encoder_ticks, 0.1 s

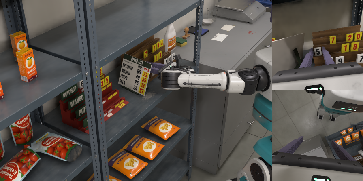R joints 161 29 -118 85 -32 109 -129, 334 -166 346, 0 0 -100, 0 100 0, 128. L joints 95 67 -120 114 -8 -81 -67, 599 469 85, 83 55 -9, 55 -83 0, 40. Torso joints 333. Base. Camera -1036 1142 1040, 79 -30 -53, -37 -93 -3
3882,2375,708,3018,1688,3285,577,128,3125,2807,688,3344,1961,1127,1289,40,333,0,0,2048

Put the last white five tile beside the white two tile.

3882,2374,708,3015,1688,3287,576,128,3132,2807,685,3337,1966,1138,1288,40,332,0,0,2048
